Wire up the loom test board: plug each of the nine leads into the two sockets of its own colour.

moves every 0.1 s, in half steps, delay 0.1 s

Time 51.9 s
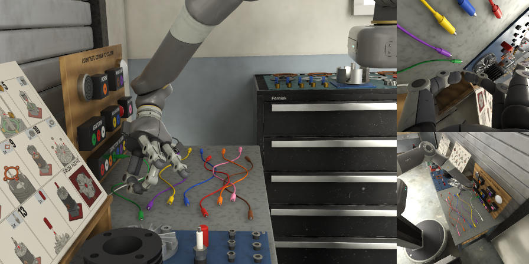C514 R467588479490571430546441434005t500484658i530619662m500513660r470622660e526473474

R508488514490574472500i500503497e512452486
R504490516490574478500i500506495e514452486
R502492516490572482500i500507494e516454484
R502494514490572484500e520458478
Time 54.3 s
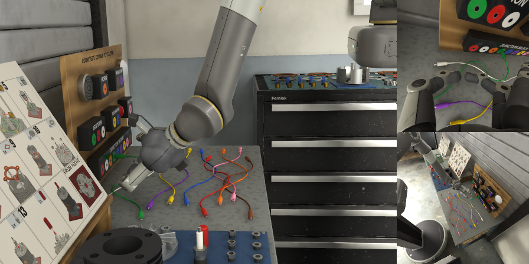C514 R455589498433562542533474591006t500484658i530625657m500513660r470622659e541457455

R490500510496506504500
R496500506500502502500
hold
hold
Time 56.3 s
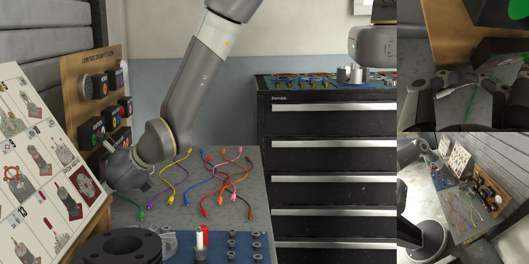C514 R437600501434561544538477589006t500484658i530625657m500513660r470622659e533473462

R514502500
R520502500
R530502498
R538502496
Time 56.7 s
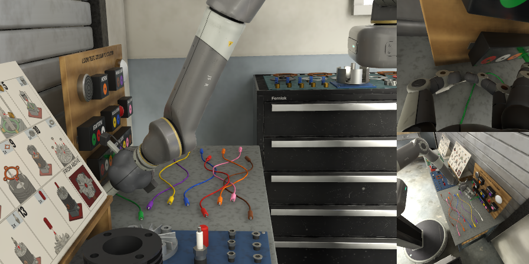C514 R440600501434561544538477590006t500484658i530625657m500513660r470622659e535472460

R542500495
R542500497
R542502497
R542502497t500500499
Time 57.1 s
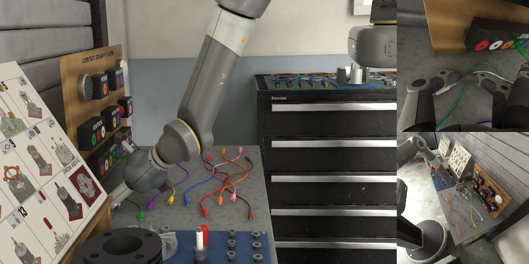C514 R449600500434561544538478590006t500484658i530625657m500513660r470622659e537469456

R542500497
R538500496
R522498498
R504492500t500496500m500504500
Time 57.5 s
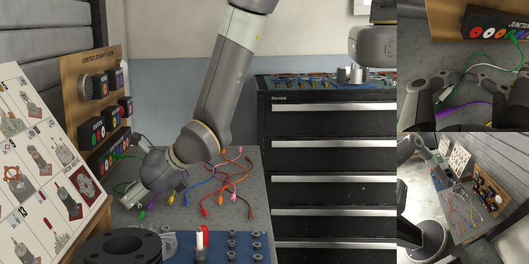C514 R458600499434561544538477590006t500484657i530625657m500513660r470622659e540467454

R496480502t500495501m500505500
R500468502
R516456498
R528456496
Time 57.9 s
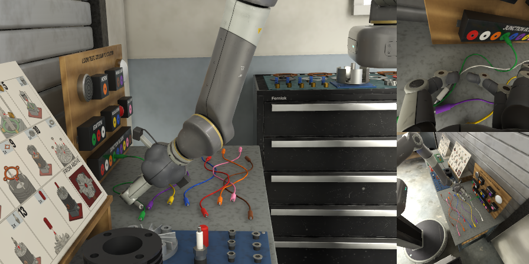C514 R458595500434561544538477590014t500480658i530625657m500518660r470622659e541460454

R520472498t500499500
hold
R500500502
hold
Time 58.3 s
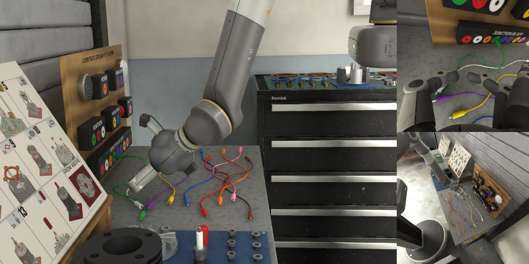C514 R461590499434561544538477590015t500480658i530625657m500518660r470622659e543457453

R502498500
R508500506
R516500514500502498500
R530500524506508496500
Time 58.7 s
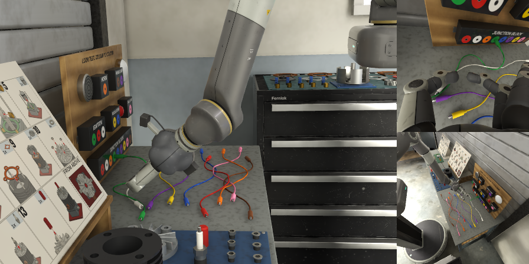C514 R463590500434561544538477589016t500479658i530625657m500518660r470622659e543456453

R548500537510514494500
R565502549510520490500
R577500561508528490500
R587500571504538492500
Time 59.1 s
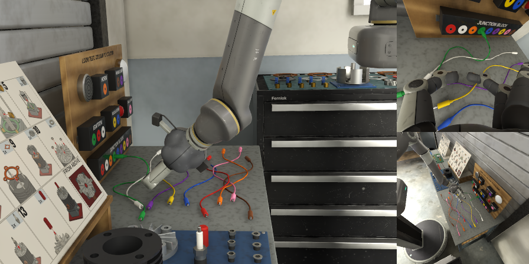C514 R475590509444562555547469583016t500479658i530625657m500518660r470622659e545455451

R591502573498544492500
R593502575496546492500
R593502579494548494500
R595502579494550494500
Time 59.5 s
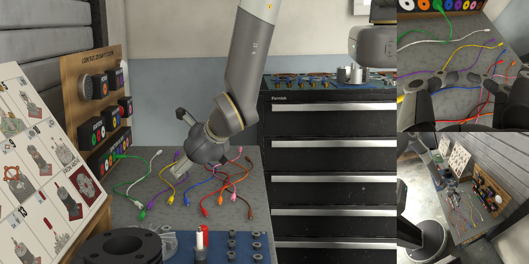C514 R495590525467565569570467564016t500479658i530625657m500518660r470622659e541451457

R595500577494550494500
R593500577494548496500
R593502577492544498500
R583500569490536508500
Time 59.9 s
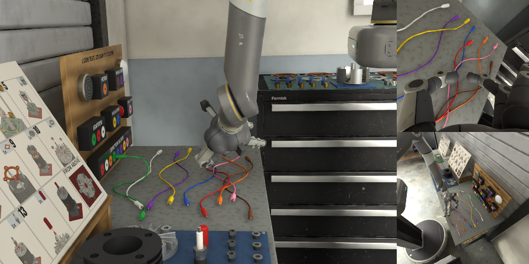C514 R517590542494569572587468537016t500479658i530625657m500518660r470622659e535448470

R571500559490528518500
R550500537492516516500
R526500518496508510500
R516500512498506506500
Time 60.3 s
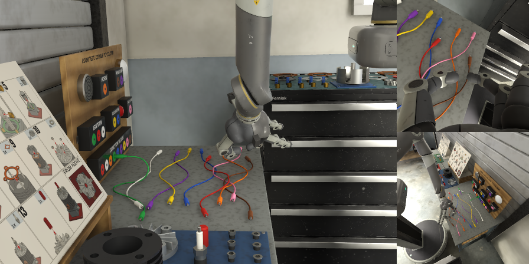C514 R530590553499574568595480523016t500479658i530625657m500518660r470622659e538451462

R524508512498504504500e537558424
R526510514498504506500e568602381
R512496510500504508500e592618375
R502488508498502506500e575592419
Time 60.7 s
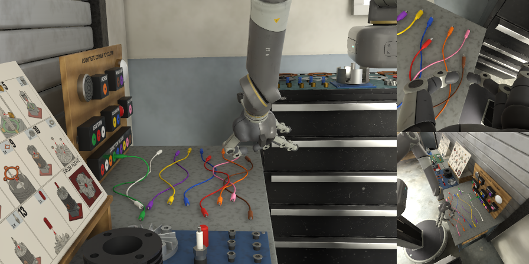C514 R535592556498574567597485520016t500479658i530625657m500518660r470622659e551470441

R510494512498502502500e541552461
R508500510500500502500e514522486
Re504506496
hold
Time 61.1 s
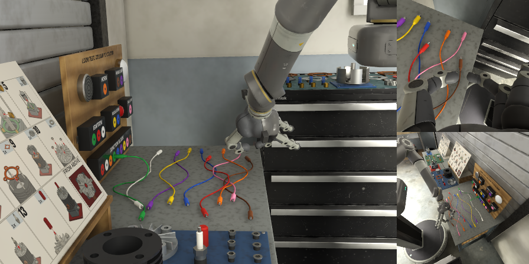C514 R536590557497575566597488519016t500479658i530625657m500518660r470622659e556478436

hold
R498502508
R496508516
R494516524
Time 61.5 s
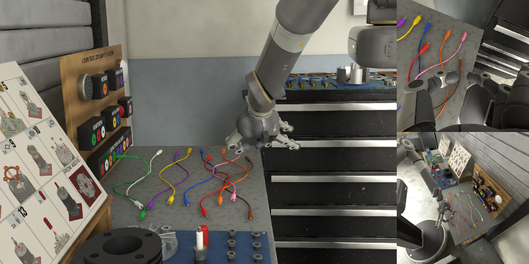C514 R535591558497575566597488519016t500479658i530625657m500518660r470622659e556480436

R496520530
R496522528500502500500
R496522522
R498524516
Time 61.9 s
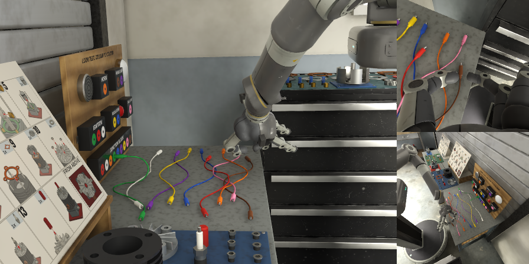C514 R534595564497575566598487518016t500479658i530625657m500518660r470622659e553489439

R500522508
R500516502
R500510502t500504500m500496500r500503497
R500506500t500505500m500495500
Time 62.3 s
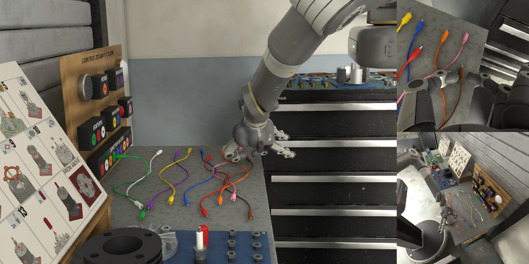C514 R534600566497575567598487518016t500479658i530625657m500518660r470622659e553493440

R500504500t500505500m500495500
Rt500504500m500495500r500503497
Rt500504500m500495500
R500504500m500495500
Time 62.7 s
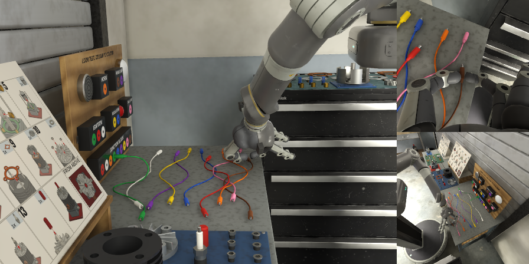C514 R534600566497575567598487518005t500484658i530625657m500512660r470621660e553494440

R500506500t500499500m500499500
Rt500507495i500498502m500486491r500502498
Rt500516489i500495505m500474480r500499501
R500500500t500519486i500491508m500469475r500495504
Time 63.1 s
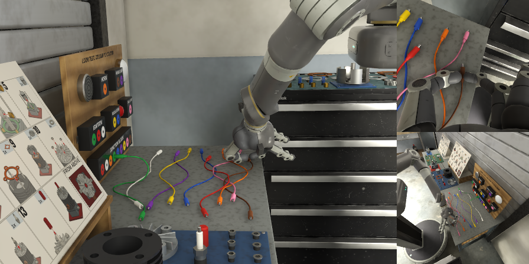C514 R534601566497575566598487518003t500485658i530624658m500511661r470620661e553494440

R500496500t500517488i500491507m500472479r500492506
R500490500t500518487i500492506m500471477r500492506
R500482500i500492506m500470477r500492505
R500476500t500519486i500492505m500469476r500493505
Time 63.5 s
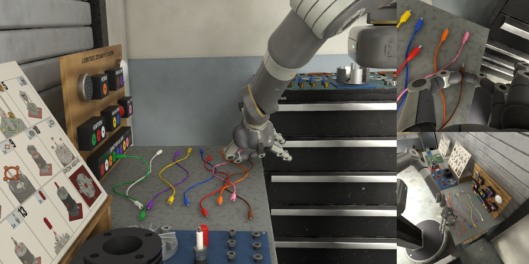C514 R534599566497575566598487518003t500485658i530614666m500511661r470612667e553493439

R500474500i500492505m500469475r500494504
R500474500t500520485r500494503
R500478500i500494504m500468474r500498501
Ri500494503m500467473r500498501
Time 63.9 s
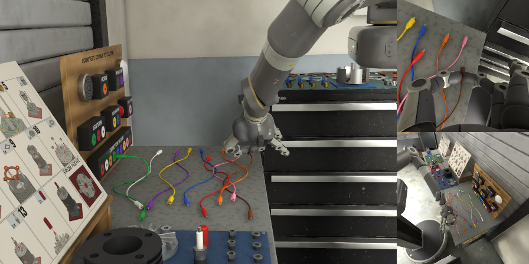C514 R534594566497575566598488518003t500485658i530605671m500511661r470604673e553488439

Rt500521484r500496502
R500500500i500498501m500466472r500496502
Rt500522483i500497501m500466471
R500498500i500497501r500497501
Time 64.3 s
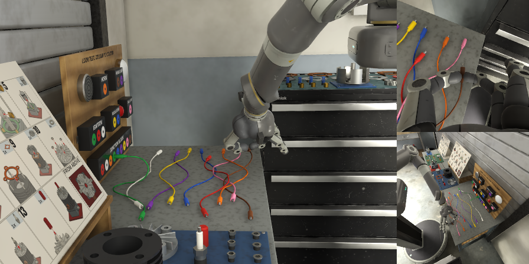C514 R534593566497575566598487518003t500485658i530600674m500511661r470601674e553487439

R500494500r500497501
R498488502500502500500i500497501r500497501
R496488500500506496500r500496501e472454522
R490490498500506494500e460434535
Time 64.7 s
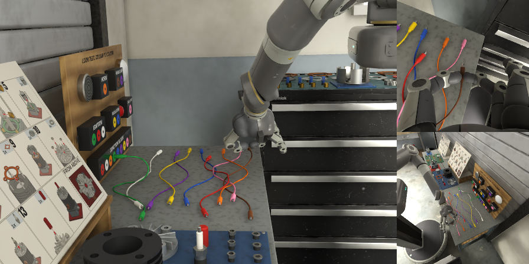C514 R534591566499575567598487517003t500485658i530596676m500511661r470597675e550482441

R484492498500504494500e468444530
R484492498500506494500e486480516
R476494496500510492500e514536484
R468494494502514488500e528570472
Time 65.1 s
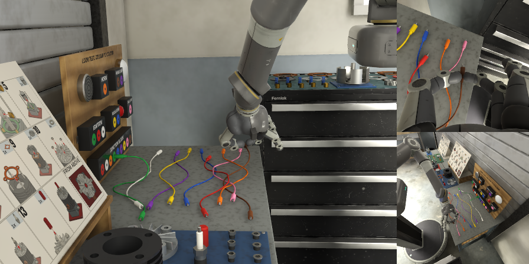C514 R531590565505575566598482512003t500485658i530595676m500511661r470594676e548479443

R464498494502518484500e518578486
R458500493502522480500e496566510
R454502493500524482500e478550528
R452502491500526490500
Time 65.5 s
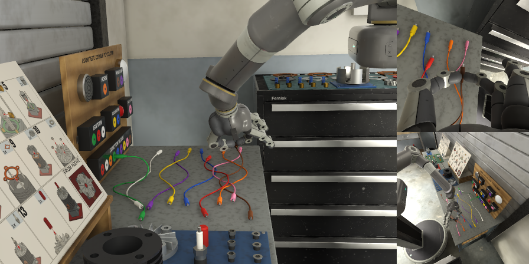C514 R522589563524572565595470497003t500485658i530595676m500511661r470594676e548493444

R460502485500526496500
R472500480500522500500
R486500476500518502500e496514508
R502498470500518504500e506510496
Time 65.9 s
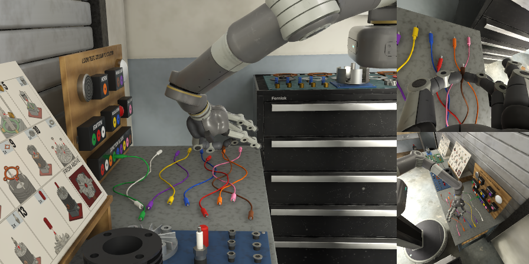C514 R515589560538571560592468480003t500485658i530595676m500511661r470594676e544497449

R512500470500518508500
R516510474502518512500
R514520478504516514500
R512530484506512516500
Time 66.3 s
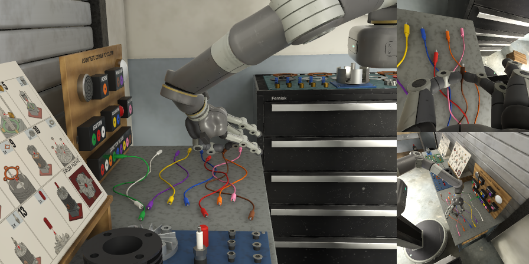C514 R517591553540573555591475467003t500485658i530595676m500511661r470594676e547499446

R508538490506510516500
R504536496506506514500
R502530500504500510500e508510496
R502520500e496494502
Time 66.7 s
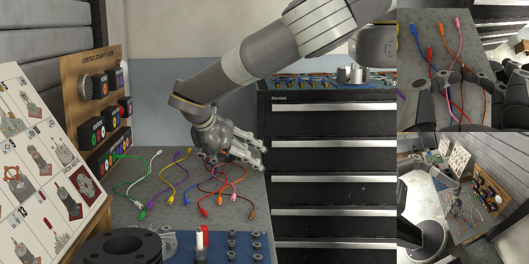C514 R519598552536574557591486461003t500485658i530595676m500511661r470596675e551503444

R502518498t500514490m500477484e494494504
Rt500503499m500495498r500498501e502502498
R506514498t500499500m500501500
Rt500497500m500503500
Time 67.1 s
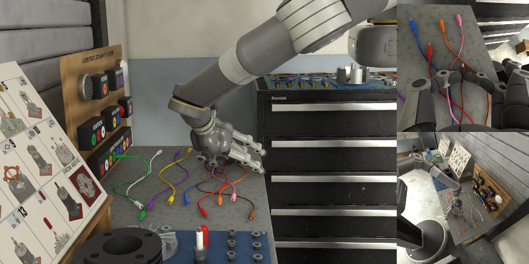C514 R518599552537575555591484462003t500485658i530595676m500511661r470598674e548501446

Rt500496500m500504500
Rt500493500i500505497m500507500r500502500
Rt500495500i500516491r500514493
Rt500497499i500517491r500523486
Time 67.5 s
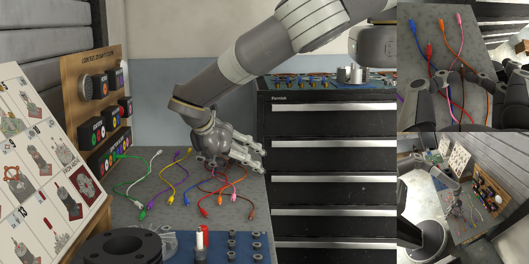C514 R518599552537575555591483462012t500481658i530597675m500516661r470600673e548501446

Ri500521487
Ri500515489r500518485
Ri500511491m500500499r500508493
Rt500501500i500506495r500503497
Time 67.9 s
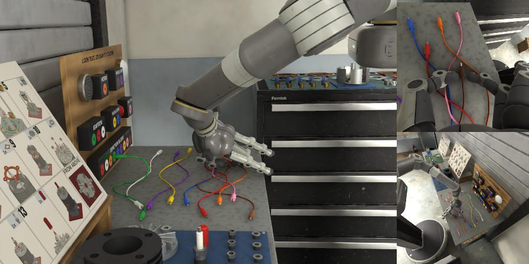C514 R519601551535575556591487461016t500479657i530620661m500519661r470624658e550502445

Rt500501501i500504497
Rr500499501
hold
hold
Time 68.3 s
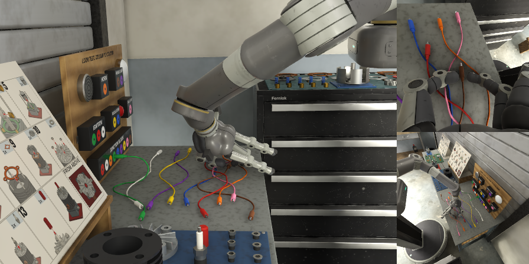C514 R519601551534575557591488461016t500479658i530625657m500518660r470625657e550502445

R500492500
R500482502500500498500
R498474506498500494500
R498468512496498490500
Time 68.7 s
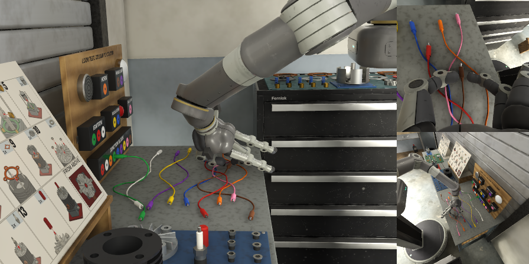C514 R519598552535575556591487461015t500480658i530625657m500518660r470625657e549500445

R496470524496496488500
R496476536496494488500
R493484546494490488500
R491490554496488490500
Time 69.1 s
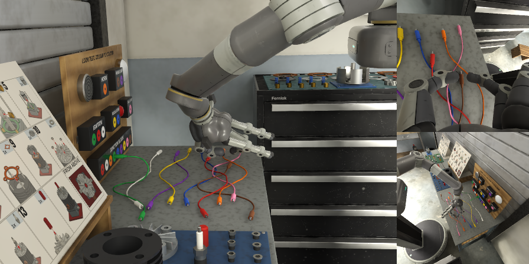C514 R518592558539573555591477465015t500480658i530625657m500518660r470625657e543496450

R493496564502486504500
R493496572506484516500
R495496564506486518500
R495496552504490516500
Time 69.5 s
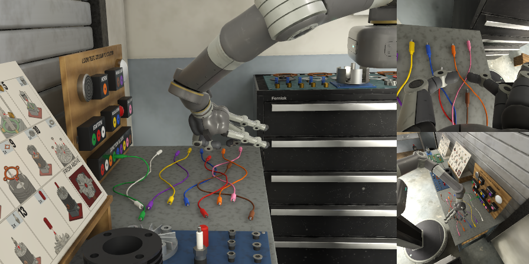C514 R516591572530574560595481475015t500480658i530625657m500518660r470625657e539495455

R498498536504494510500
R498498522
R500498510500498502500
hold
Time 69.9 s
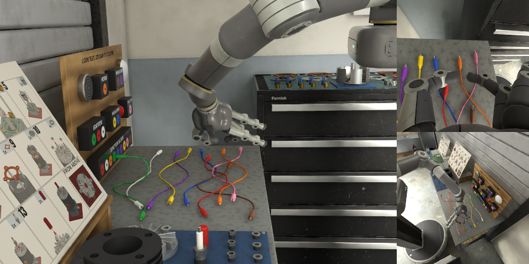C514 R515590579524575562597487478015t500480658i530625657m500518660r470625657e537494457

hold
hold
R500504506500500496500
R502508516498500490500
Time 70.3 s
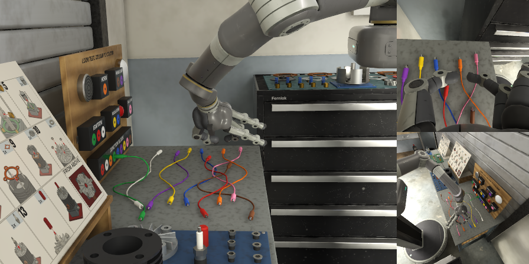C514 R515590579523575562597487479015t500480658i530625657m500518660r470625657e537495457

R504514526
R506518530500498498500
R506522528
R506522522500498500500
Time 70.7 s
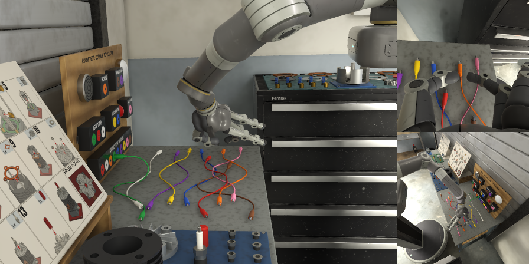C514 R516594585526574562596483480015t500480658i530625657m500518660r470625657e534498463

R504524516
R502524508
R502518504
R500510500t500504500m500496500
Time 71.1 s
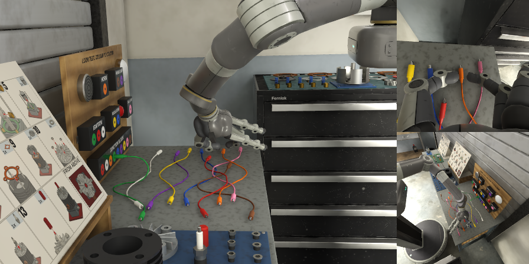C514 R517599588526574562596482480015t500480658i530625657m500518660r470625657e533501465

R500506500t500505500m500495500
hold
R500502500t500504500m500495500
R500502500500500502500t500504500m500495500
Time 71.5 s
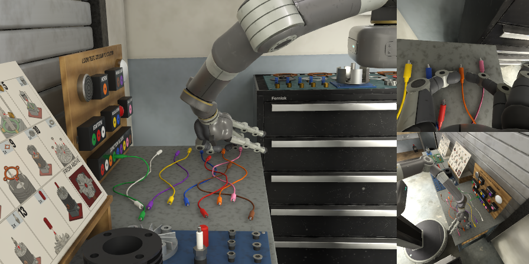C514 R517600588526574562597483480007t500484658i530625657m500514660r470625657e533502465

R500504500500500506500t500504500m500495500
R500506500502500508500t500500499m500499499
R500506500502500506500t500507494i500498502m500486491r500497503
Rt500515489i500495505m500473480r500494505
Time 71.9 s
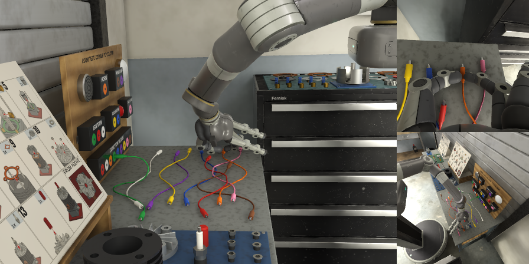C514 R517601588523575563597487480003t500486658i530625657m500512661r470625657e534501465

Rt500522484i500491508m500465471r500493506
Ri500491507r500492506
Rt500523483i500492506r500492506
Ri500492506m500465472r500492506
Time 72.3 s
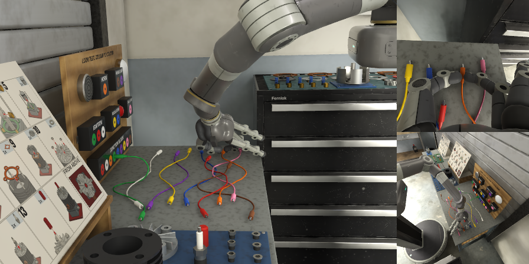C514 R517601588522575563597487480003t500485658i530616665m500512660r470619661e534501465

R500500500i500492505r500492506
R500498500i500492505
R500492500r500492506
R500484500i500494504r500492505
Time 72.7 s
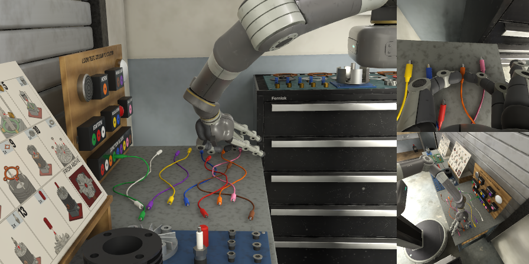C514 R517600588523575562597487480003t500485659i530606671m500511660r470615664e533500464

R500478502i500494503r500492505
R500474502r500492505
R500474500i500498501r500492505
R500478500i500497501r500492505
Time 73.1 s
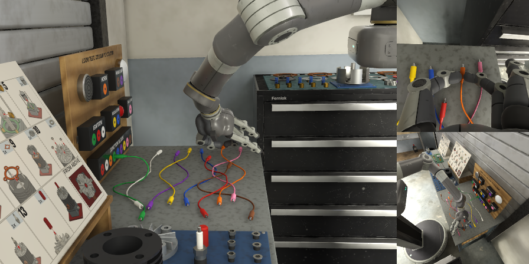C514 R517595588522575563597487480003t500485659i530600674m500511660r470606671e533497463

R500488500i500496502r500492504
Ri500497501
Ri500497501
Rr500497501
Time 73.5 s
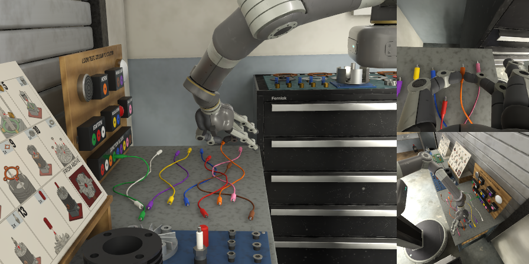C514 R517593588522575563597487480003t500485659i530596676m500511660r470596676e533496463

R500498500
R502492500
R502484494500498498500
R506478480498494490500
R513476460496490480500
